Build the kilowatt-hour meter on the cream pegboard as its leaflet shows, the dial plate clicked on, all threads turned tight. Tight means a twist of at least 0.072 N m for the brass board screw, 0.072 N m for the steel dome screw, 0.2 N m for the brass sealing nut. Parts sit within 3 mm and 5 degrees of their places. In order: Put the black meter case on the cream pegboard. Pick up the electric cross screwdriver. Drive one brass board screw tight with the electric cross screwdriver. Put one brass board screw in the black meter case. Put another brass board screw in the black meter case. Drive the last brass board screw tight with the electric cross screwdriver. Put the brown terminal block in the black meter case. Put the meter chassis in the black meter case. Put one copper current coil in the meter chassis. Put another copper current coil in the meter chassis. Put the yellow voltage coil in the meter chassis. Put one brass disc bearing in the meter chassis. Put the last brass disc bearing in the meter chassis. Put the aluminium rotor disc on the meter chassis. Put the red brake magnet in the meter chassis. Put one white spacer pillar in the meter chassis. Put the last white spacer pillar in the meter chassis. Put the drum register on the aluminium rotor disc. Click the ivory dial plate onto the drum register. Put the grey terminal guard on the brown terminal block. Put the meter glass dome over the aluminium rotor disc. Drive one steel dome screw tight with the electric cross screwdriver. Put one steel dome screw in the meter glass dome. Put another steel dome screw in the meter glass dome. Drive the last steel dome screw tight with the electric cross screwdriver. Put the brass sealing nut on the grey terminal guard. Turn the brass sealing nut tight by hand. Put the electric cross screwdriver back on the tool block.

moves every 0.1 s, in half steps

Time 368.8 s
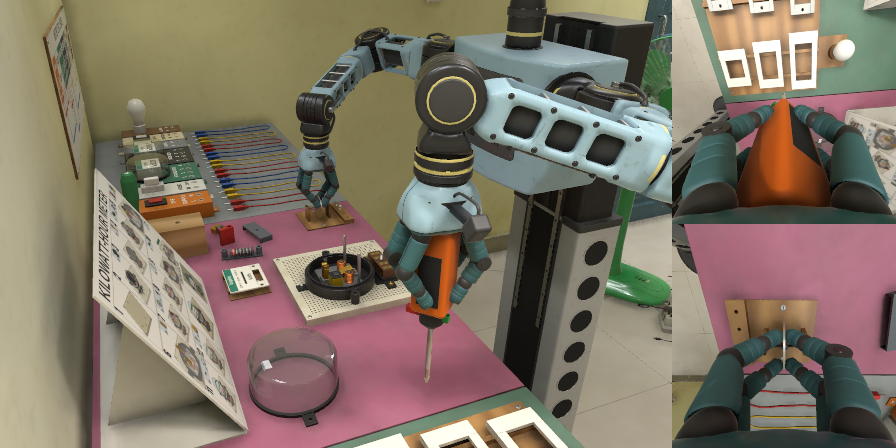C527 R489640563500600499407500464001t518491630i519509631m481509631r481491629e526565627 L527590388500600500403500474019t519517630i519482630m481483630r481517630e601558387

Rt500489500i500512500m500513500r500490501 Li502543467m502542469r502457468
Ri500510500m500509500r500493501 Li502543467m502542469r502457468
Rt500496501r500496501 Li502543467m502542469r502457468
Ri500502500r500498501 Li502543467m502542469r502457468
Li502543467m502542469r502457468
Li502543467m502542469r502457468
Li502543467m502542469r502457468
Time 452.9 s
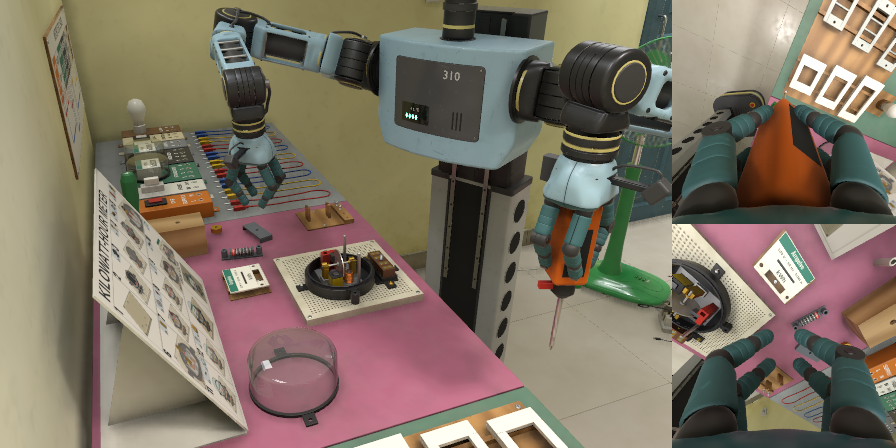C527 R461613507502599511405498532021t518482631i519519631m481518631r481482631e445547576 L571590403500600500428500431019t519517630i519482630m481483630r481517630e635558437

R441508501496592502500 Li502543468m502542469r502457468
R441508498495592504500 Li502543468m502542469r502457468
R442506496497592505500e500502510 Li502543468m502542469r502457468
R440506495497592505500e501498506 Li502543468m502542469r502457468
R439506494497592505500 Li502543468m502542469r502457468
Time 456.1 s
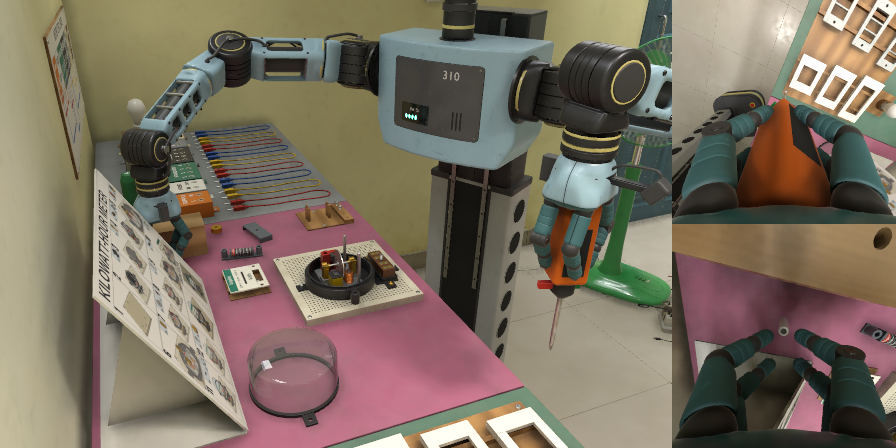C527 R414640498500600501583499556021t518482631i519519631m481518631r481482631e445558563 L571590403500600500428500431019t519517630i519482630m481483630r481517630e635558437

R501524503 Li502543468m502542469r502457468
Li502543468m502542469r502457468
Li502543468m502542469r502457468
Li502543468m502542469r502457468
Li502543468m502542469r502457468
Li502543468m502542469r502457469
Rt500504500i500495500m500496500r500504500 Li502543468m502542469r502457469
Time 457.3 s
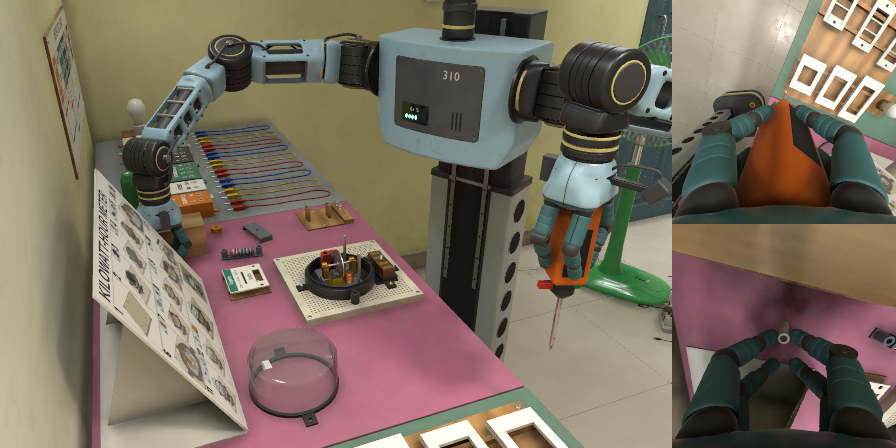C527 R414644498500600500583500555009t518487631i519513631m481513631r481488631e445560562 L571590403500600500428500431019t519517630i519482630m481483630r481517630e635558437

Rt500503498i500494497m500495498r500505498 Li502543468m502542469r502457469
Rt500504498i500492496m500494497r500506497 Li502543468m502542469r502457469
R501498503t500505498i500491496m500493497r500507497 Li502543468m502542469r502457468
R501494503i500492497 Li502543468m502542469r502457468
R502484504 Li502543468m502542469r502457468
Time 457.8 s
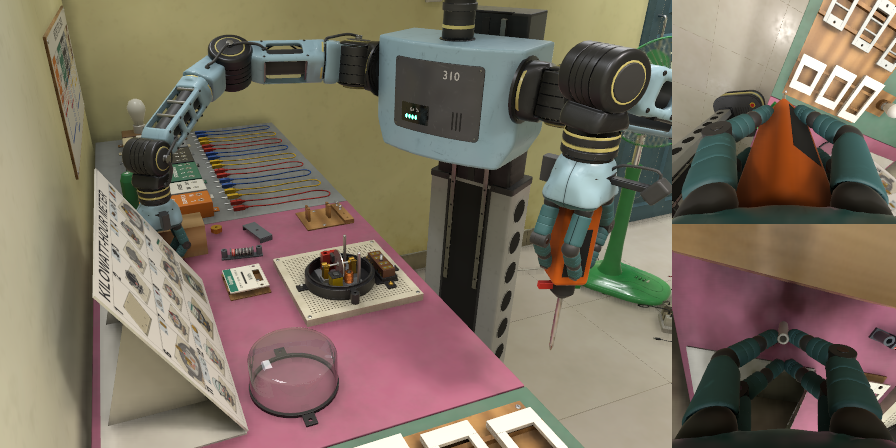C527 R414644498500600500583500555007t518488630i519511630m481507629r481493629e445560562 L571590403500600500428500431019t519517630i519482630m481483630r481517630e635558437

R502464504 Li502543468m502542469r502457468
R501436503 Li502543468m502542469r502457468
R501402503 Li502543468m502542469r502457469
R509378501 Li502543468m502542469r502457469
R529366496e507440517 Li502543468m502542469r502457468
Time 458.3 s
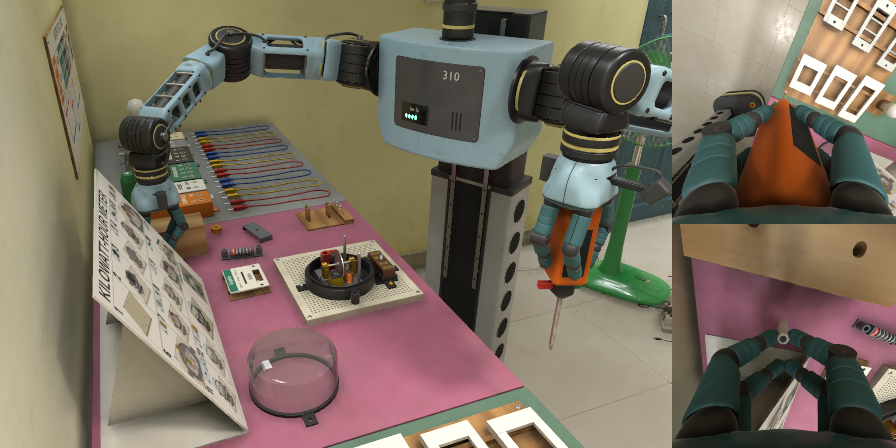C527 R414631498500600500583500555007t518488630i519511630m481507629r481493629e445554566 L571590403500600500428500431019t519517630i519482630m481483630r481517630e635558437

R558370489 Li502543468m502542469r502457468
R596392481 Li502543468m502542469r502457468
R625418475 Li502543468m502542469r502457468
R644444471501498498500 Li502543468m502542469r502457468
R653460470 Li502543468m502542469r502457469
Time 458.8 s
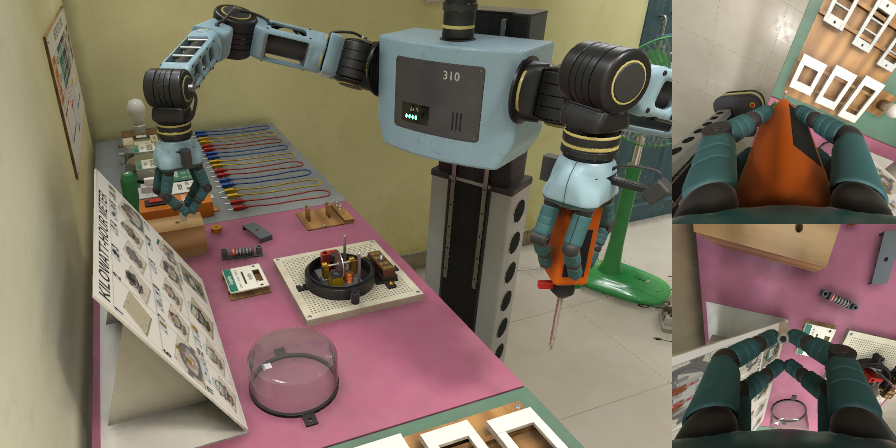C527 R429612495499600500583501555007t518488630i519511630m481507629r481493629e446544569 L571590403500600500428500431019t519517630i519482630m481483630r481517630e635558437

R660474470 Li502543468m502542469r502457469
R661480468501498498500e516468460 Li502543468m502542469r502457468
R663484469e519466448 Li502543468m502542469r502457468
R663488469e523466438 Li502543468m502542469r502457468
R663490469e529470430 Li502543468m502542469r502457468
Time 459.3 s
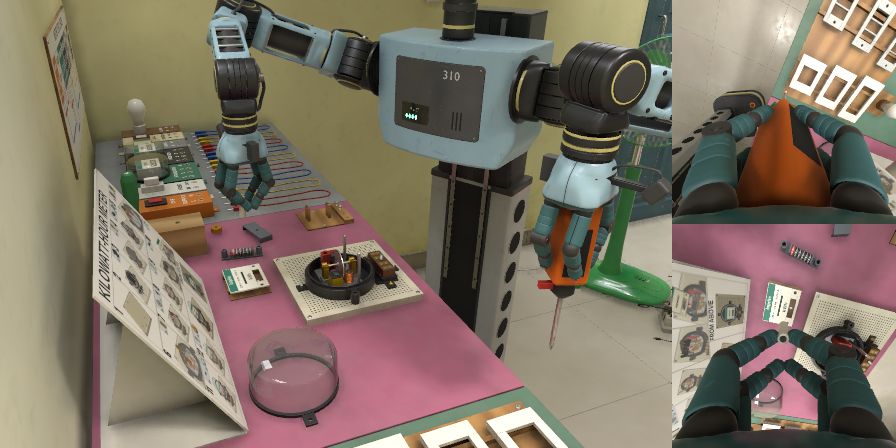C527 R462607488499600500583501556007t518488630i519511630m481507629r481493629e449538562 L571590403500600500428500431019t519517630i519482630m481483630r481517630e635558437

R664492468499498497500 Li502543468m502542469r502457468
R663494469 Li502543468m502542469r502457469
R663500469 Li502543468m502542469r502457469
R661512468499498497500 Li502543468m502542469r502457468
R654526471 Li502543468m502542469r502457468
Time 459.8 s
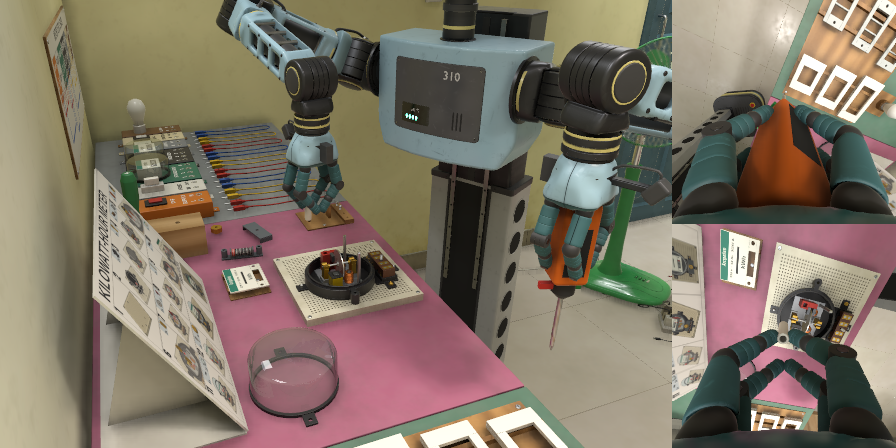C527 R493606481499600501582501557007t518488630i519511630m481507629r481493629e457533546 L571590403500600500428500431019t519517630i519482630m481483630r481517630e635558437

R635546474 Li502543468m502542469r502457468
R606560481 Li502543468m502542469r502457468
R570566490 Li502543468m502542469r502457468
R538558497 Li502543468m502542469r502457469
R516538501 Li502543468m502542469r502457469
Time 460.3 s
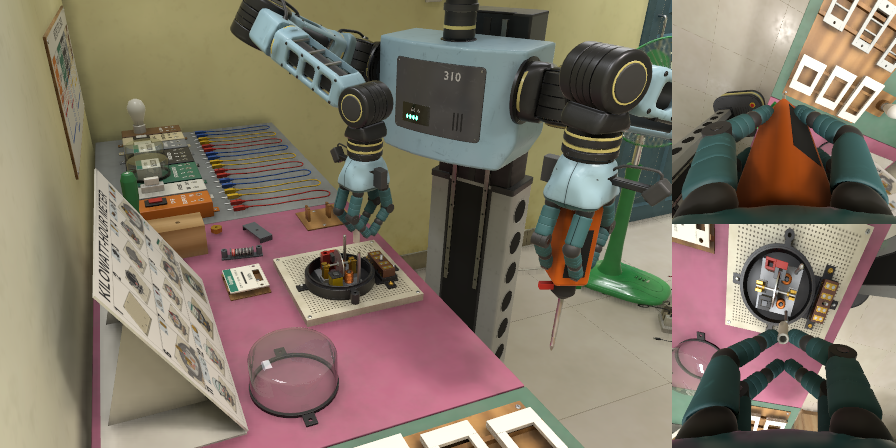C527 R512616477499600501582500558007t518488630i519511630m481507629r481493629e466535532 L571590402500600500428500431019t519517630i519482630m481483630r481517630e635558437

Li502543468m502542469r502457468
Li502543468m502542469r502457468
Li502543468m502542469r502457468
Li502543468m502542469r502457468
R501500503 Li502543468m502542469r502457468
R501502503 Li502543468m502542469r502457469
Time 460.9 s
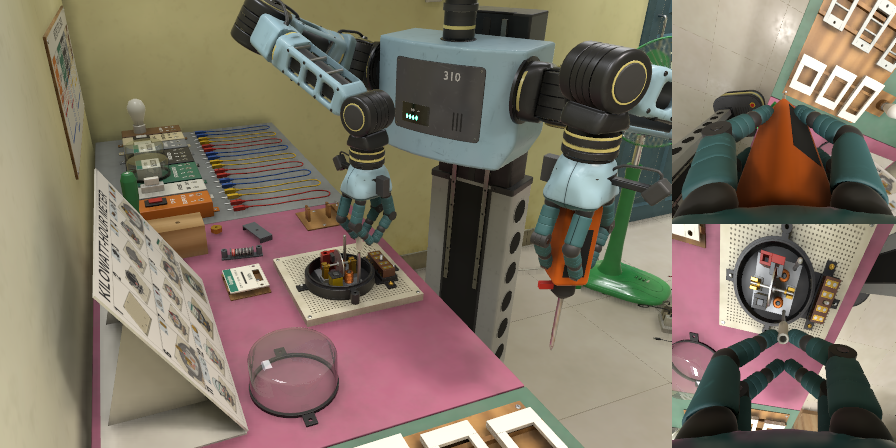C527 R513619477500600500582500558007t518488630i519511630m481507629r481493629e466537531 L571590403500600500428500431019t519517630i519482630m481483630r481517630e635558437

R499504504 Li502543468m502542469r502457469
R501506506 Li502543468m502542469r502457468
R501508506 Li502543468m502542469r502457468
R501508506 Li502543468m502542469r502457468
R501508503 Li502543468m502542469r502457468
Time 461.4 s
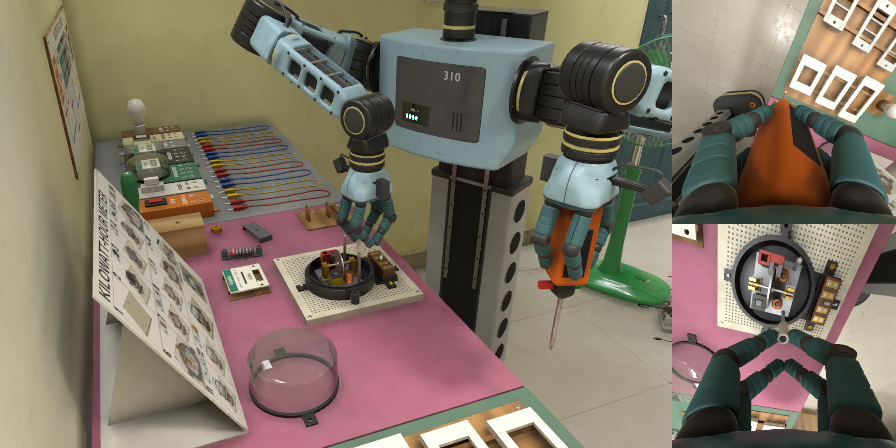C527 R513621477500600500582500558007t518488630i519511630m481507629r481493629e466537531 L571590403500600500428500431019t519517630i519482630m481483630r481517630e635558437

R501508503 Li502543468m502542469r502457468
R501508503 Li502543468m502542469r502457469
R499508504e506498495 Li502543468m502542469r502457469
R499510504499500502500 Li502543468m502542469r502457468
R498510503 Li502543468m502542469r502457468
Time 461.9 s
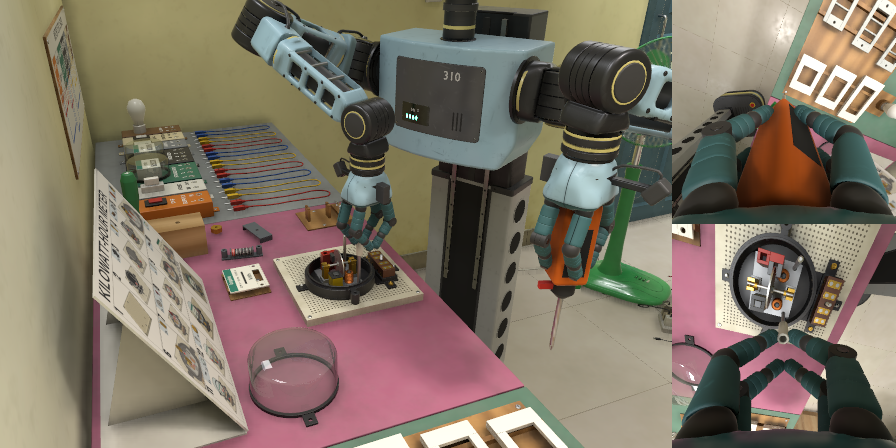C527 R513623477500600500582500558007t518488630i519511630m481507629r481493629e467537530 L571590403500600500428500431019t519517630i519482630m481483630r481517630e635558437

Li502543468m502542469r502457468
R501504503500500500500 Li502543468m502542469r502457468
Li502543468m502542469r502457468
Li502543468m502542469r502457469
Li502543468m502542469r502457469
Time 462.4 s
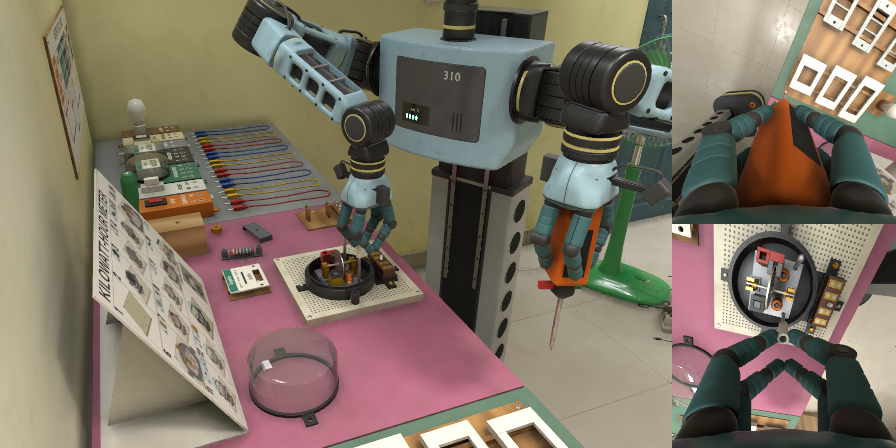C527 R513623477500600500582500558007t518488630i519511630m481507629r481493629e467537530 L571590403500600500428500431019t519517630i519482630m481483630r481517630e635558437

Li502543468m502542469r502457468
R499502504 Li502543468m502542469r502457468
R498514503 Li502543468m502542469r502457468
R498530503 Li502543468m502542469r502457468
R499546502 Li502543468m502542469r502457468
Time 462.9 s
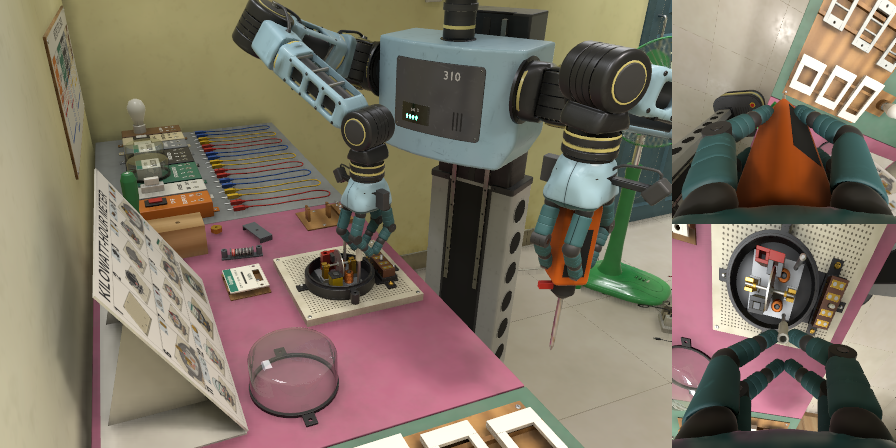C527 R513626477499600501582500558007t518488630i519511630m481507629r481493629e467538529 L571590403500600500428500431019t519517630i519482630m481483630r481517630e635558437

R501554503 Li502543468m502542469r502457469
R501558503 Li502543468m502542469r502457469
R499554504 Li502543468m502542469r502457468
R499544504 Li502543468m502542469r502457468
R499532504 Li502543468m502542469r502457468
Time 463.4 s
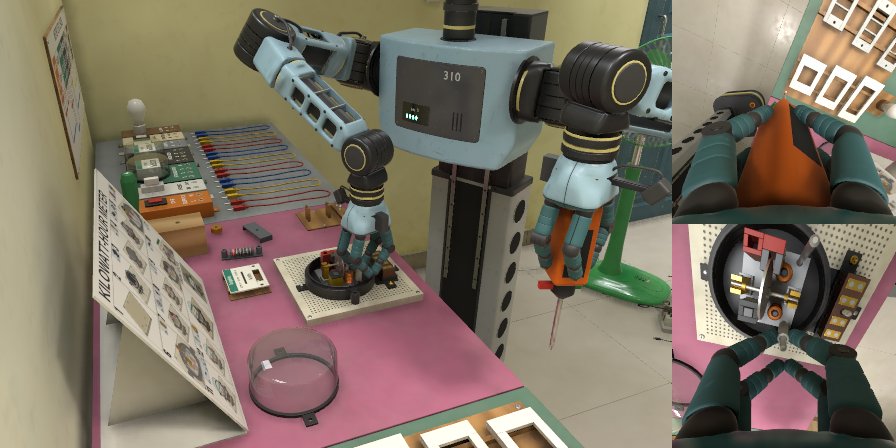C527 R513637477500600501582500558007t518488630i519511630m481507629r481493629e468543526 L571590403500600500428500431019t519517630i519482630m481483630r481517630e635558437

R501520503 Li502543468m502542469r502457468
R501512503 Li502543468m502542469r502457468
Rt500505499i500493498 Li502543468m502542469r502457469
Li502543468m502542469r502457469
Li502543468m502542469r502457468
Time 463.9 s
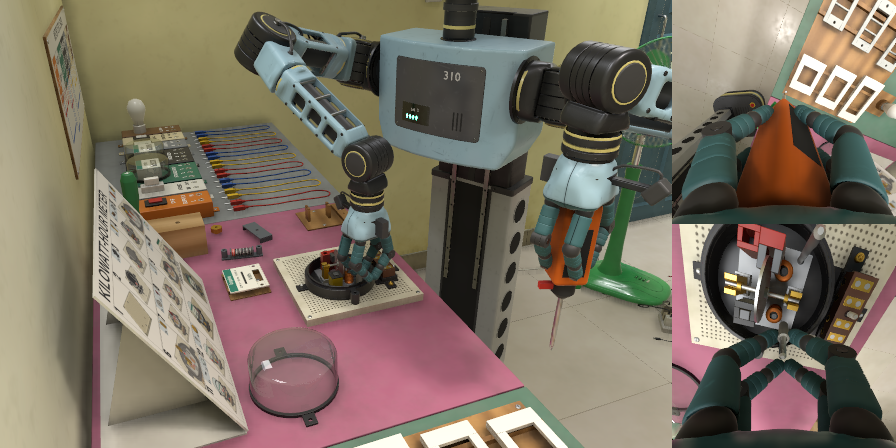C527 R513639477499600501582500558007t518488631i519511631m481507629r481493629e468545525 L571590403500600500428500431019t519517630i519482630m481483630r481517630e635558437

Li502543468m502542469r502457468
Li502543468m502542469r502457468
Li502543468m502542469r502457468
Rt500503499i500496499m500499500r500501500 Li502543468m502542469r502457468
Rt500501500i500499500m500499500r500501500 Li502543468m502542469r502457469
Rt500498500i500502500m500502500r500498500 Li502543468m502542469r502457469
Rt500496500i500503500m500503500r500496500 Li502543468m502542469r502457468
Rm500503500 Li502543468m502542469r502457468
Rt500498500i500503500 Li502543468m502542469r502457468
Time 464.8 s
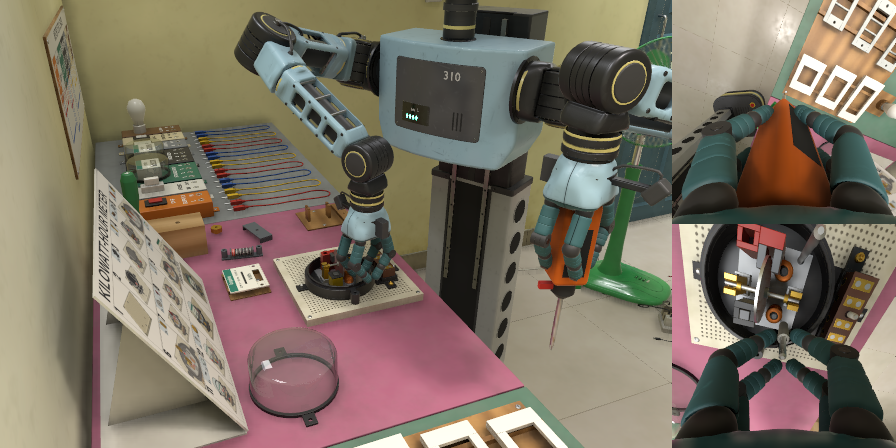C527 R513639477499600501582500558014t518484631i519515631m481510629r481490629e468545525 L571590403500600500428500431019t519517630i519482630m481483630r481517630e635558437

Rm500504501r500496501 Li502543468m502542469r502457468
Rm500505502r500496502 Li502543468m502542469r502457468
Rr500496502 Li502543468m502542469r502457469
Rm500503501r500497501 Li502543468m502542469r502457469
R501490503m500502501 Li502543468m502542469r502457468
R501468503r500498500 Li502543468m502542469r502457468
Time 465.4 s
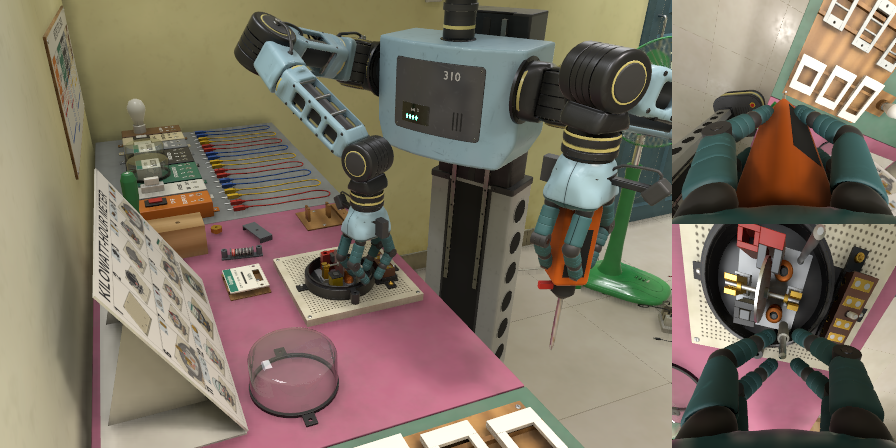C527 R513638477500600500582500558016t518484631i519516631m481515631r481485631e468545525 L571590403500600500428500431019t519517630i519482630m481483630r481517630e635558437

R497438505 Li502543468m502542469r502457468
R491402506m500501500 Li502543468m502542469r502457468
R473384515 Li502543468m502542469r502457468
R435386530502500501500 Li502543468m502542469r502457469
R398400549 Li502543468m502542469r502457469
